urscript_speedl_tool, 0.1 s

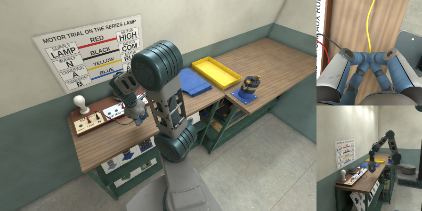R -96 665 503, 17 97 18, 1 18 -98, 3, tips 0 -9 155, 9 0 155, 0 14 157, -12 0 157. Base. Camera 750, 0 74 67, 100 0 0

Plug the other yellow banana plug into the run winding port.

speedl(in_tool([0.032, -0.078, -0.018, 0.47, 0.27, -0.43]), a=5)
rq_move(255)
set_thumb([0.000, 0.000, 0.000])
set_index([0.000, 0.000, 0.000])
set_middle([0.000, 0.000, 0.000])
set_ring([0.000, 0.000, 0.000])
set_base([0.000, 0.000, 0.00])
